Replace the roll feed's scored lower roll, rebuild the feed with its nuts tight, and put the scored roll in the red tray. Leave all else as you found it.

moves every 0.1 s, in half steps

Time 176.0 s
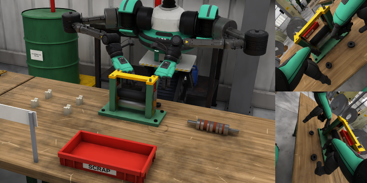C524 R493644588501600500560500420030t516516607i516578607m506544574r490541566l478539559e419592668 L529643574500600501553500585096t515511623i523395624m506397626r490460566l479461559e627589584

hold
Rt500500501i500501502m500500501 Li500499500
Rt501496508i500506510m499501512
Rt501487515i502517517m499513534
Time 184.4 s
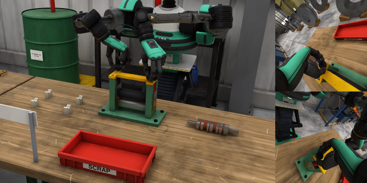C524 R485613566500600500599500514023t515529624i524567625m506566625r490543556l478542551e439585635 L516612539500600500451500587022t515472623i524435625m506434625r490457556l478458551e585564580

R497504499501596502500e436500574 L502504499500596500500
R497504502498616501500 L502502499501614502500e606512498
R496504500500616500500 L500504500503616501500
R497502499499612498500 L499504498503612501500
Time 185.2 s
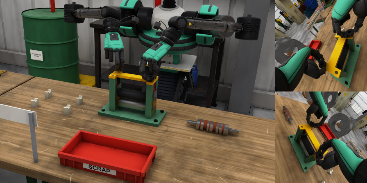C524 R484614566500600501511501401023t516529624i524566625m507566625r490543556l478542551e425578655 L516612539501600500588499547022t515472623i524436625m506435624r490457556l478458551e614573580

R500504500500600500500e528470458 L498504497501600502500
R500504500500604500500 L498504497503602501500
R500504500503610501500 L496504498503610501500t500483496m500506498
R500504500503612501500e564474423 L496504498503614501500e399512487
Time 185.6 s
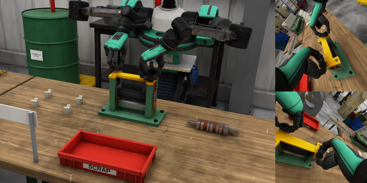C524 R485614566500600500438500421023t516528624i524566625m506565625r490543556l478542551e432573644 L516612539501600499596499472022t516473624i524436625m506436624r490457556l478458551e605581577

R502504499503610501500e573458432 L496502498503612501500
R503504501503600501500e578436447 L494502499503602501500
R500500500503564501500e557446470 L496498500501564502500
R500496500e528466492 L496496500500524500500
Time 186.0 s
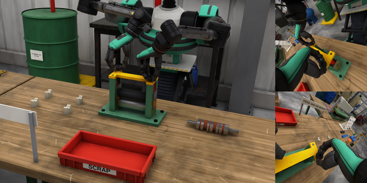C524 R485614566500600500405500469023t515528624i524566625m506565625r490543556l478541551e446562634 L516612538499600500564500424022t517472624i524435625m506435625r490457556l478458551e583579577

L496496500
Lt497484495
L497496502
hold
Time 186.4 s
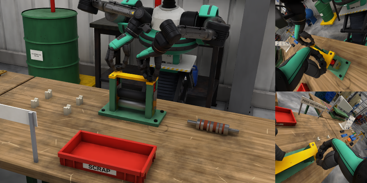C524 R485614566500600500405500469023t515528624i524566625m506565625r490543556l478541551e447561634 L516612538500600500564500423022t517472624i524435625m506435625r490457556l478458551e582579577

hold
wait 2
R497496495500490500500t501508498i499495499m500496499e495488510 L495496503500488500500t498492498i499504499m500503499
R492494488500478500500t500501500i500499500m500499500e492480517 L493496507500478500500t500501500i500501500m500501500
R490494485497472499500t500499500i500502500m500501500e489482519 L488496508501474502500i500499500m500499500
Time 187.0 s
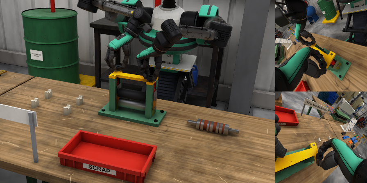C524 R484613565500600501408500461024t514525624i524564625m506565625r490543556l478541551e446559635 L516612539501600500570499428024t516474624i524435625m506435625r490457556l478458551e585580577

R489496486497472499500i500504500m500503500 L485498507501472502500t501500500i500497500m500498500
R485498488500472500500t502502499i500504500m500504500 L483500506500472500500t501498499i500496500m500496500
R486498485500472500500t502503499i500504500m500504500 L480500506500472500500t501497499i500496500m500496500
R486498478497472499500t501500499i500509500m500508500r500500503l500499503 L471500502500472500500t500501499i500492500m500491500r500500503l500501503
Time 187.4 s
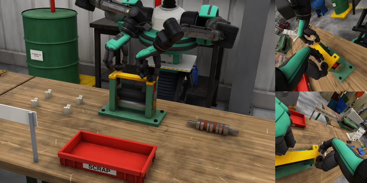C524 R483613563500600501418500443038t515516625i524569625m506569625r490543556l478541551e443558638 L513612539500600499583500444036t516483625i524431625m506432625r490457556l478458551e591580576

R485498469497472499500t500501499m500508500r500499504 L462500501500470500500t499501499i500491500m500491500r500501503
R479500468500474500500r500498507l501498506 L458500505500472500500r500502507l501502506
R474500474500474500500t498506499 L463500512501472502500t499492499r500501504
R471500488498472501500t496508499r500500504l500500503 L473500520501472502500t501487499l500500503
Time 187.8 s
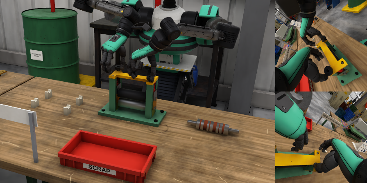C524 R480613556500600501431500428049t519512624i524577625m506576625r490541562l479539556e441560640 L507612539500600499593500462056t510494624i524423625m506423625r490459562l479461556e592580576

R473498503497470499500t495507499r500500502l500500502 L484498527501472502500t506485500r500500502l500500502
R481498519500470500500t492506499r500500502 L500496529500472500500t511485500r500500502e544492502
R492498529500472500500t493501500 L515498526502470499500t515489501r500500502e550490504
R510498530498472501500t495498500r500500502l501500501 L529498512502468499500t515498501r500500502l501500501e554492506
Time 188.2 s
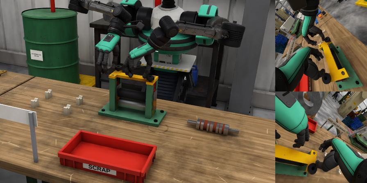C524 R476613558500600501447501415040t514522623i524577625m506577625r490541565l478539558e434562646 L505612543500600500598500481037t513475622i524423625m506423625r490459564l478461558e599579577

R524498523498472501500t498497501 L533502493500468500500t509503501
R531500511500472500500t500496501 L527502475500470500500t504505501
R535500503502472499500t503494501l500500501 L519500466500472500500t499507502r500501501l500500501
R538500492499472498500t507494501 L508502464500472500500t495509502
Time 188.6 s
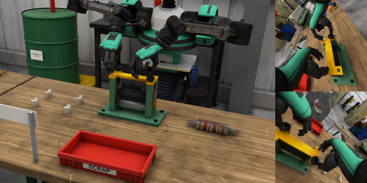C524 R481613562499600500466500406043t505519623i524577625m506577625r490541566l479539559e432564649 L511612540500600500600500503040t527477623i524423625m506423625r490459565l479461559e607578578

R536500479499472498500t511496501 L498502461500472500500t493508501
R526500467500472500500t514501502 L488502463500472500500t487505500
R514502460500472500500t513507501 L477504467498472501500t485499500
R497502462500474500500t508512500 L470504479498474501500t484491500
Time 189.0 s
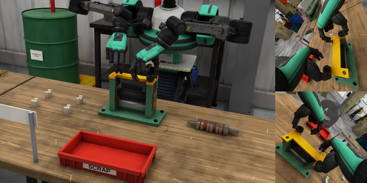C524 R488613557499600500487500401055t518507625i524577625m506577625r490541566l479539560e433566646 L510612534501600500597499524061t521498624i524423625m506423625r490460566l479461560e605577578

R482504471499474498500t502513500 L466502496498474501500t488484500e489482502
R475500490499472498500t499508500 L474502515500472500500t496481500e500478504
R477498508499472498500t496502500 L489498526500472500500t503483500
R485496521500474500500t494498500 L506498527500472500500t510488500
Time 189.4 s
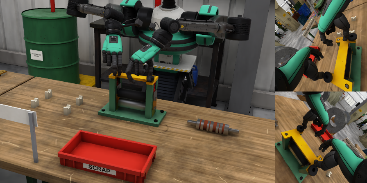C524 R483613554500600500507500400040t520522624i524577625m506577625r490541566l479539560e431569648 L506612534500600500590500543041t501479623i524423625m506423625r490460566l479461560e604573578

R495500529500474500500t494494500 L520498523500472500500t513497501
R508500535500472500500t495491500 L530498514500470500500t512506502
R518500536500472500500t498489501 L535500503500470500500t510513503
R532500527500472500500t502489501e494504509 L537500491502472499500t506521504
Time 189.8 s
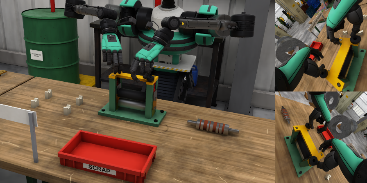C524 R483613560500600500527500404042t510519624i524577625m506577625r490541566l479539560e427571653 L509612536499600499580501560023t518461620i524423625m506423625r490460566l479461560e609571580

R540498517500474500500t505491501e500498500 L535500480501474497500t502528505
R533498510500484500500t507496500 L530502483499482498500t494532505
Rt508500500 Lt490532503
Rt505503500 L518506491t485529501
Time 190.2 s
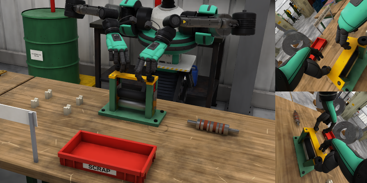C524 R488613563500600500539500408053t515509624i524577625m506577625r490541566l479539560e427571653 L513611535499600499571501570048t531486624i524423625m506423625r490460566l479461560e611570580

Rt503505500 Lt485517499
Rt501507500 Lt490495500
Rt500508500 Lt496486500
Rt499510500 L497498502t499485500
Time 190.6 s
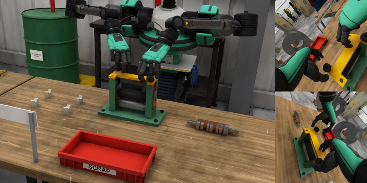C524 R489613562500600500539500408052t518510624i524577625m506577625r490541566l479539560e427571652 L514612534500600499571500570055t514493624i524423625m506423625r490460566l479461560e611570580

Rt498510500 L496500500t501491500
Rt497510500 L494500499t501493500
Rt496511499 Lt502492500
Rt496512499 Lt502491500
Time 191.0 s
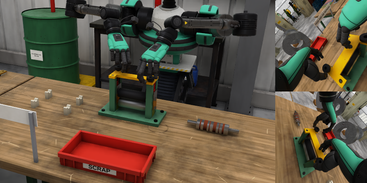C524 R489613563500600500539500408050t518512625i524577625m506577625r490541566l479539560e427571652 L514612534500600499571500570052t513489624i524423625m506423625r490460566l479461560e611570580

Rt496512499 Lt503490500
R498500494t496513499 Lt503489500
R509500487500490500500 L496502486500490500500t504488500
R519500481500478500500t496514498 L492502472500478500500t504487499
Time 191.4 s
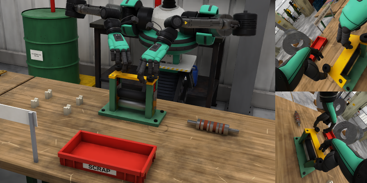C524 R490613563500600500541501409050t517512625i524577625m506577625r490541566l479539560e428571652 L514612534500600499570500572051t513489625i524423625m506423625r490460566l479461560e610570580

R519500474500474500500 L484502468500474500500
R510502467500472500500t494514498 L475502473501472502500t506485499e462484496
R495502470499472498500t493509498 L471500488500472500500t509486499
R485502481499472498500t495503499 L473498503500470500500t508494500
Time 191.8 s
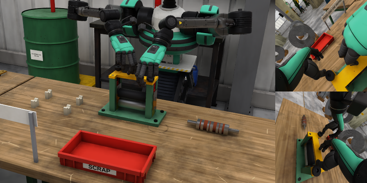C524 R493613557500600501559501419036t513526623i524577625m506577625r490541566l479539560e431573646 L511612528500600500554500584038t515476624i524423625m506423625r490460566l479461560e604567579

R480500499498472501500t501493501 L485498517497470499500t503501500
R479498509498472501500t503490501 L499496524497472499500t498508501
R483498518500472500500t503491501 L512498526500472500500t496508501
R488502529500472500500t503492501 L522500524500472500500t497507500
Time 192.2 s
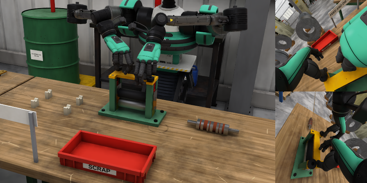C524 R488613557500600500574500433038t512524623i524577625m506577625r490541566l479539560e430577646 L509612532500600500535500594037t520475624i524423625m506423625r490460566l479461560e600565580

R497502535500472500500t504490501 L532500517500472500500t495510501
R509500540501472502500t505489502 L539500508501472497500t492512501
R526498536501474502500t508492501e500500500 L542500495501474497500t489512501
R537498524502474499500t508498501e504498495 L542502480500474500500t486507500
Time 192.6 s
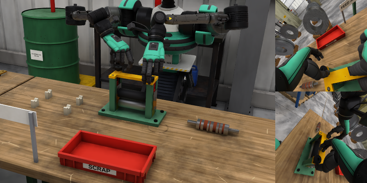C524 R489613565500600499586500450051t514511625i524577625m506577625r490541566l479539560e429579648 L515612534500600500515500599052t521489625i524423625m506423625r490460566l479461560e602563580

R539500508502472499500t505502500 L530502469500472500500t487499499
R533502493501472502500t502505500 L515502464502472499500t492493499e477492501
R521502484500472500500t499507500 L495502470502474499500t498493499
R510502479500474500500t495508500 L485500481499472498500t502493500
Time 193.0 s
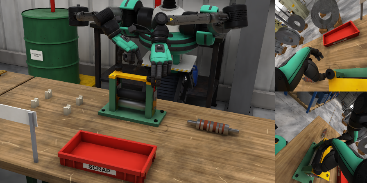C524 R496613565500600500595500469052t525510625i524577625m506577625r490541566l479539560e433579642 L519612528500600501495499600051t506488623i524423625m506423625r490460566l479461560e599562580

R496500479500474500500t493508500 L480500494497472499500t505494500
R484502479500472500500 L478500507498472501500t509496501
R472502490500470500500t488499500 L479500519500472500500t513499501
R463504502500472500500t487495500 L482502531500472500500t515505502
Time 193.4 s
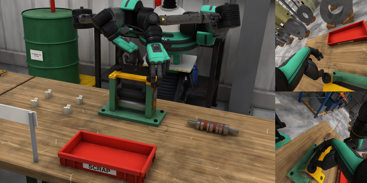C524 R495613562500600500599500489036t520526624i524577625m506577625r490541566l479539560e437581636 L517612528500600499474500597035t508473622i524423625m506423625r490460566l479461560e591562580

R457502514500472500500t489491500 L487502542500472500500t512511502
R455502519500472500500t495488500e499498503 L492502550502474499500t508516503
R462494522498472501500t500489501 L499496550502474499500t502522504
R474486519498474501500t504496501 L506488539500474500500t497518502
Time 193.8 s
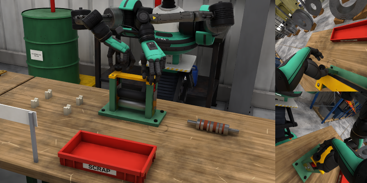C524 R486613564501600500600500509046t509516624i524577625m506577625r490541566l479539560e437581636 L515612536500600500455500589045t522483624i524423625m506423625r490460566l479461560e586561581

R489490512501482502500t506500501 L509490521500482500500t495504500
R497496502 L503496505502492499500t494497499
Rt503502500 Lt495494499
Lt498496500
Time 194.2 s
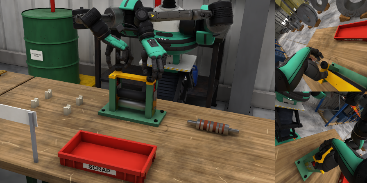C524 R485612566500600500598500518046t514516625i524577625m506577625r490541566l479539560e438581636 L516611539500600500447500585048t516486624i524423625m506423625r490460566l479461560e585560581

hold
hold
hold
hold
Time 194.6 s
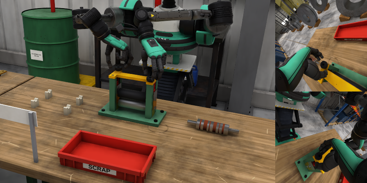C524 R485612566500600500598500517046t515516624i524577625m506577625r490541566l479539560e438580636 L516611539500600500448500585046t515484624i524423625m506423625r490460566l479461560e585560581

hold
hold
L504500500
L507500500
hold
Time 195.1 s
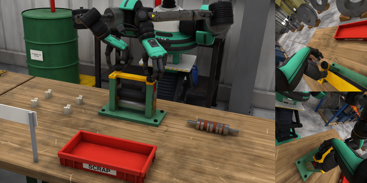C524 R485612566500600500598500517046t515516624i524577625m506577625r490541566l479539560e438580636 L517611539500600500448500585046t515484624i524423625m506423625r490460566l479461560e586560581

hold
hold
R507504526 L507504486
R518508550 L517510475
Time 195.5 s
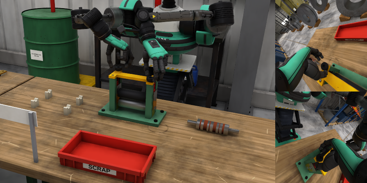C524 R486613569500600500598500517046t515516624i524577625m506577625r490541566l479539560e437581637 L518612537500600500448500585047t515484624i524423625m506423625r490460566l479461560e586561581

R533506550 L523510480
R548502533 L530504490e523496499
R558500505e510494489 L531504485t499493500e522494500
R557500485e523492473 L526504474t499491499
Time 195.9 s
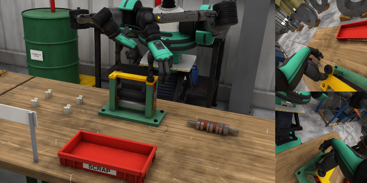C524 R496613575500600500598501517046t515516624i524577625m506577625r490541566l479539560e434582640 L522612535500600500448500585054t512492624i524423625m506423625r490460566l479461560e590561581

R525500472e521496477 L514504467t501488499
R491502468e515500486 L502504466t504486499
R485502469 L484504472t507488500
R494500473 L473500484t506494500
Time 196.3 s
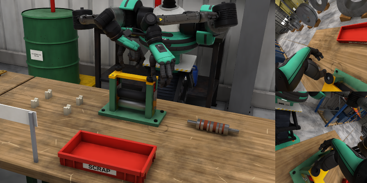C524 R497613569500600501598500517041t519521624i524577625m506577625r490541566l479539560e438581635 L522613528500600501448500585040t515478623i524423625m506423625r490460566l479461560e589561581

R494502473t497496500 L471500500t503501501
R485502474t495493500 L475500509t501504501
R474502481t494490501 L479502519t500507501
R464502492t495487501 L482502528t500511501
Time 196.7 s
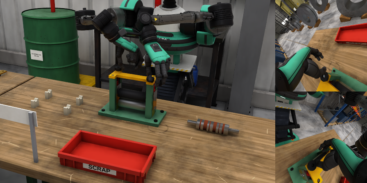C524 R495613564500600500598500518038t512524623i524577625m506577625r490541566l479539560e442581632 L518612530500600500447500585032t518470622i524423625m506423625r490460566l479461560e585562581

R462502508t498485501 L484502539t499516502
R469502522t502486501 L487500546t496521502
R483500532t505490501 L494492547t491523502
R501498535t507496501 L498486542t487526502
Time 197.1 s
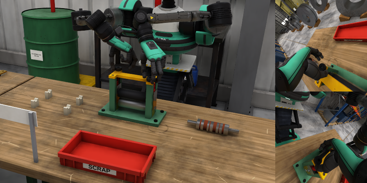C524 R489614568500600500598500517053t512508624i524577625m506577625r490541566l479539560e438582636 L515612537500600500448500585050t517488624i524423625m506423625r490460566l479461560e584561581

R516496528t505501500e485496517 L506486520t494507500
R525500517t503506500 L503496505t499495500
R529502500t501508500 L501500497500500500500t502491500
R530500490t499510500
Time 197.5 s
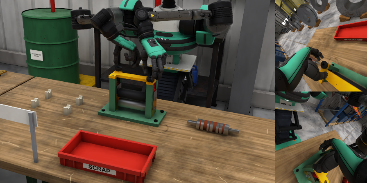C524 R494614571499600500599500517054t521508625i524577625m506577625r490541566l479539560e436581638 L516611539500600500448500585048t514486624i524422625m506423625r490460566l479461560e585560581

R523500480t496511500
R516500473t491511499
R501500468t489508499
R487502468t487502499
